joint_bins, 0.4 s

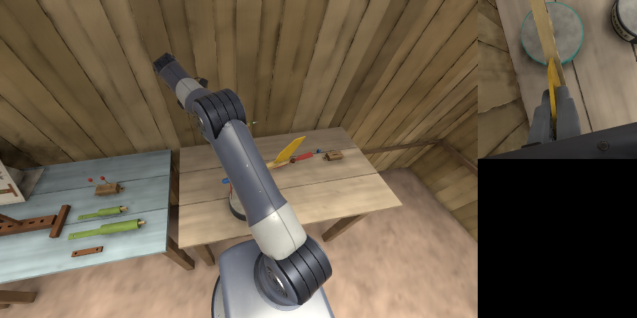R joints -22 61 29 -20 100 111, 645 157 314, -4 -38 -93, -100 2 3, 3. Torso joints 550. Base. Head -12 52. Camera 16 139 809, 61 -13 -78, -20 -98 0

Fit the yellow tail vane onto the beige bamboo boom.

128 128 128 128 128 128 54 128 128 128 128 128 128
